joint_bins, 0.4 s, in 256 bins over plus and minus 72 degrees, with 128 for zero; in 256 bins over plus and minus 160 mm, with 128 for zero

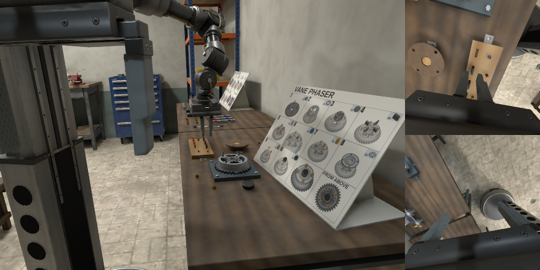R joints 121 73 -133 130 -75 -1 -131, 349 -451 296, 0 0 -100, -100 -9 0, 110. L joints 73 51 -125 119 -50 -32 -103, 317 338 79, -1 0 -100, -96 -29 0, 19. Torso joints 888. Base. Camera 493 -627 352, -19 94 -27, 98 19 -3

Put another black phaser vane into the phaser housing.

128 128 128 129 128 128 128 255 124 129 128 124 133 127 122 43 128 128 128 128
